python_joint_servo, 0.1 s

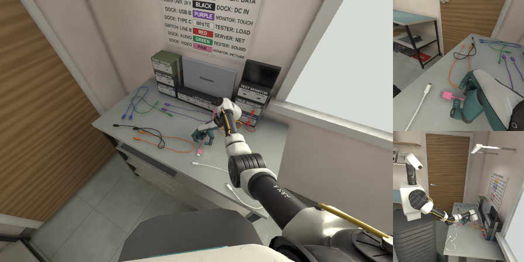R joints 41 0 52 45 -98 -49, 504 -85 834, -46 21 -86, 44 90 -2, 16, tips 17 25 106, 17 68 108, 6 44 74, -10 40 66, -22 39 59. Torso joints 396. Base. Head -6 51. Camera 75 -11 1492, 62 -7 -78, -11 -99 0
arm.servo_j([0.721, -0.002, 0.915, 0.793, -1.709, -0.848])
arm.gripper.move(0.016)
arm.move_thumb(0.017, 0.025, 0.106)
arm.move_index(0.017, 0.068, 0.108)
arm.move_middle(0.006, 0.044, 0.074)
arm.move_ring(-0.010, 0.040, 0.066)
arm.move_little(-0.022, 0.039, 0.059)
torso.move(0.396)
base.move(0.000, 0.000, 0.000)
head.move(-0.110, 0.886)

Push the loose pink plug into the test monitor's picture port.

arm.servo_j([0.755, -0.013, 0.831, 0.789, -1.712, -0.947])
arm.move_thumb(0.017, 0.025, 0.107)
arm.move_middle(0.006, 0.044, 0.073)
arm.move_little(-0.021, 0.038, 0.059)
